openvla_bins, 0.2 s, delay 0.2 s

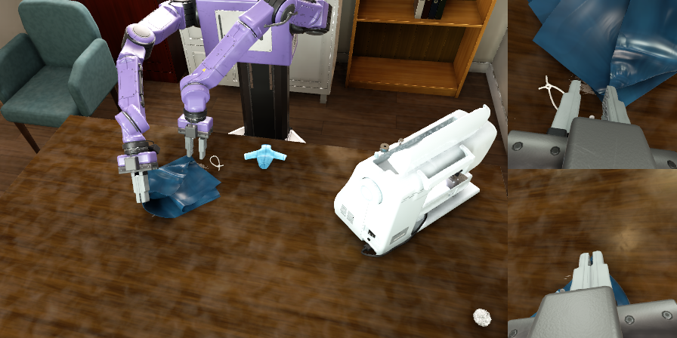R -306 79 1066, 12 99 4, -98 11 16, 4. L -181 -50 1217, -6 83 56, -97 -18 15, 30. Camera 923, -7 -67 -74

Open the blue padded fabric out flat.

128 128 128 128 128 128 15 137 127 126 127 110 108 82
